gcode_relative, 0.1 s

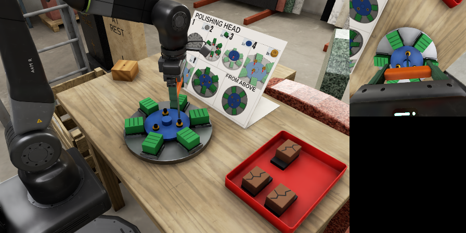R 462 -100 168, 0 -2 -100, -75 -66 1, 95. Base. Camera 67 -642 631, 44 63 -64, 79 -61 -6

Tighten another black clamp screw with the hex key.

G91 G1 X0.2 Y-0.9 Z-1.3 A0.0 B0.2 C10.6 S85.5
